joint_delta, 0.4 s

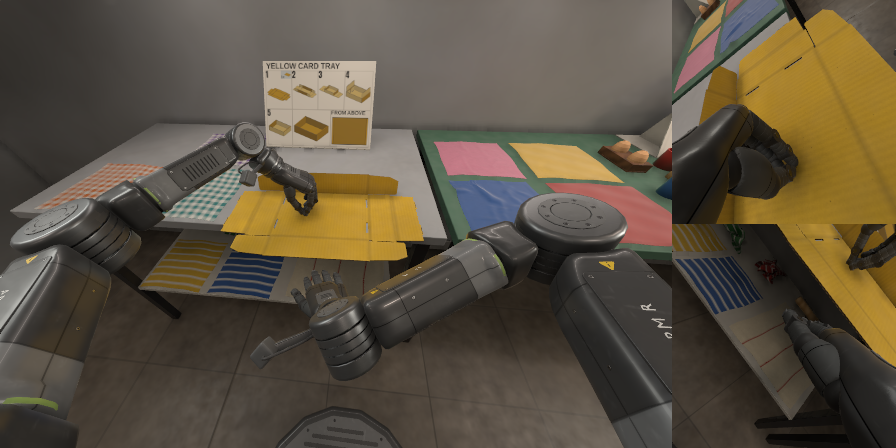R joints 98 9 -104 127 43 -85 101, 344 69 784, 0 0 -100, 92 39 0, 29, tips 56 103 74, 26 141 101, 5 154 102, -18 145 97, -40 123 85. L joints 93 36 -78 68 110 -70 -51, 606 152 857, 0 -1 -100, -20 98 -1, 0, tips 14 -42 123, 21 -50 125, 4 -49 124, -12 -51 122, -27 -53 109. Torso joints 182. Base. Head 6 36. Camera 159 11 1266, 70 9 -71, 10 -99 -2

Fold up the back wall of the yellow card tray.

R517519514469524535458500t500500500i501503497m500500500r500499500l500500500 L487498496495496508492500t502489496i499507497m500501500r500500500l500500500 B500500500
